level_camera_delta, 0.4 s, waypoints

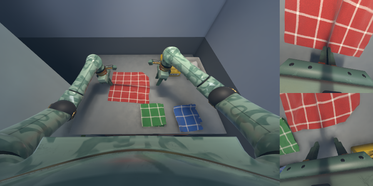R 122 517 395, -16 99 -1, 0 1 100, 49. L -216 567 405, 17 99 -1, -1 -1 -100, 2. Base. Head 0 60. Camera 1388, 0 87 50, 100 0 0

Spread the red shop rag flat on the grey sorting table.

R496504499500502500500 L500503500500501500499 B500500500
